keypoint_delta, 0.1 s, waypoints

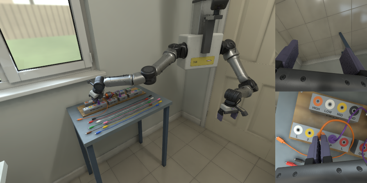R -340 474 890, -43 85 31, 50 -6 87, 5. L 588 606 784, 0 100 0, -99 0 -15, 94. Base. Camera 1371, -2 43 90, 100 5 0

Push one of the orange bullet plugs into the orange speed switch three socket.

R501500500502499504498500496 L500500500 B500500500
